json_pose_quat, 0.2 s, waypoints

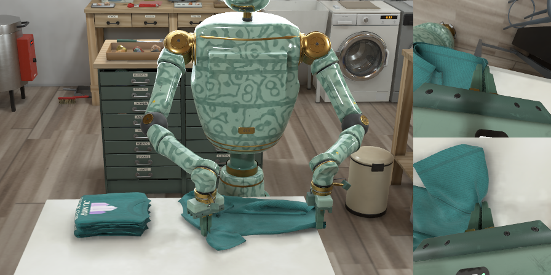R 487 -151 797, -1 1 -100, 51 -86 -1, 3. L 450 220 800, -1 1 -100, 100 4 -1, 3. Base. Camera 2121 -178 1803, -92 2 -38, 2 100 1
{"right": {"position": [0.487, -0.151, 0.797], "rotation": [0.005, -0.964, -0.265, 0.004], "gripper": 0.003}, "left": {"position": [0.450, 0.220, 0.800], "rotation": [0.005, -0.694, -0.719, 0.000], "gripper": 0.003}, "base": [0.000, 0.000, 0.000]}

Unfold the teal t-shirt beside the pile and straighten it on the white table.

{"right": {"position": [0.496, -0.144, 0.798], "rotation": [0.005, -0.964, -0.265, 0.002], "gripper": 0.000}, "left": {"position": [0.460, 0.226, 0.800], "rotation": [0.005, -0.694, -0.720, -0.001], "gripper": 0.002}}
